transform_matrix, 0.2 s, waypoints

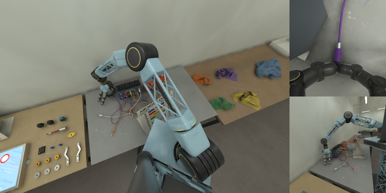R 293 718 14, -8 -14 -99, -94 35 3, 0, tips 0 -13 159, 30 125 156, 0 9 161, -30 125 157. Camera -1 230 866, 42 18 -89, 40 -92 0
matrix: -0.338 -0.937 -0.083 0.293 -0.928 0.347 -0.136 0.718 0.157 0.031 -0.987 0.014; gripper: 0.000; thumb: 0.000 -0.013 0.159; index: 0.030 0.125 0.156; middle: 0.000 0.009 0.161; ring: -0.030 0.125 0.157

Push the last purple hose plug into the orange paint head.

matrix: -0.267 -0.962 -0.057 0.268 -0.958 0.271 -0.097 0.736 0.108 0.028 -0.994 0.023; thumb: 0.000 -0.009 0.155; index: 0.030 0.118 0.162; middle: 0.000 -0.001 0.154; ring: -0.030 0.118 0.163
